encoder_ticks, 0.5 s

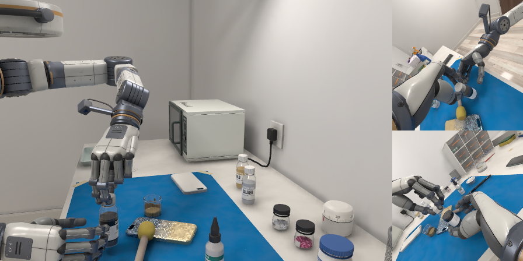R joints 2 17 -36 110 -148 23 -117, 411 94 65, 9 96 -25, 100 -9 3, 50, tips 15 14 124, 21 79 125, 4 79 125, -12 80 121, -28 82 109. L joints 99 68 -108 113 115 -38 -35, 416 132 116, 7 -16 -98, -41 89 -18, 18, tips 15 -28 125, 24 -60 126, 5 -63 125, -10 -43 55, -22 -42 51. Torso joints 474. Camera 842 -260 370, -49 84 -22, 86 50 0
2075,2236,1637,3302,367,2312,714,50,15,14,124,21,79,125,4,79,125,-12,80,121,-28,82,109,3177,2825,817,3337,3357,1621,1648,18,15,-28,125,24,-60,126,5,-63,125,-10,-43,55,-22,-42,51,474

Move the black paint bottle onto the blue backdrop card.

2075,2236,1637,3302,368,2311,714,50,15,14,124,21,80,125,4,79,125,-12,80,121,-28,82,110,3157,2809,795,3315,3400,1641,1560,4,16,-33,124,23,-57,125,5,-60,124,-10,-43,55,-22,-41,51,474
